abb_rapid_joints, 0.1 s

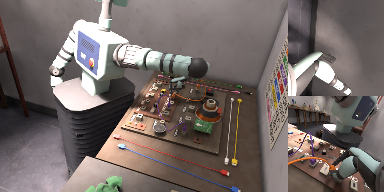R joints 70 91 -79 116 -85 106 67, 279 -332 880, -42 -27 -87, -52 85 -1, 6, tips 10 24 105, 14 46 106, 5 38 55. L joints -31 15 -38 53 23 100 99, 53 303 590, 94 1 35, -27 -61 74, 81, tips 13 10 103, 18 -89 104, 3 -90 105. Torso joints 197. Base. Camera -553 -1070 1613, 53 63 -56, 78 -62 4
T_ROB_R: MoveAbsJ [70.2,91.0,-79.3,116.0,-85.4,106.4,67.3], vmax, fine, tool0;
T_ROB_R: g_MoveTo 5.6;
T_ROB_R: Set_thumb [9.6,23.6,104.6];
T_ROB_R: Set_index [13.5,46.0,105.9];
T_ROB_R: Set_middle [5.2,37.6,54.9];
T_ROB_L: MoveAbsJ [-31.2,14.9,-38.2,52.8,22.7,99.6,99.2], vmax, fine, tool0;
T_ROB_L: g_MoveTo 80.6;
T_ROB_L: Set_thumb [12.7,10.4,103.3];
T_ROB_L: Set_index [17.8,-89.1,104.2];
T_ROB_L: Set_middle [3.4,-89.6,105.2];
Set_torso [197.4];
Set_base [0.0,0.0,0.0];

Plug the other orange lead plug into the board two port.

T_ROB_R: MoveAbsJ [69.8,90.4,-79.0,116.9,-85.9,103.9,73.7], vmax, fine, tool0;
T_ROB_R: g_MoveTo 0.0;
T_ROB_R: Set_thumb [12.0,33.1,102.5];
T_ROB_R: Set_index [14.8,36.7,102.9];
T_ROB_R: Set_middle [5.2,37.6,55.0];
T_ROB_L: Set_thumb [12.7,10.2,103.3];
T_ROB_L: Set_index [17.8,-89.0,104.3];
T_ROB_L: Set_middle [3.4,-89.4,105.3];
Set_base [-0.1,0.0,0.0];
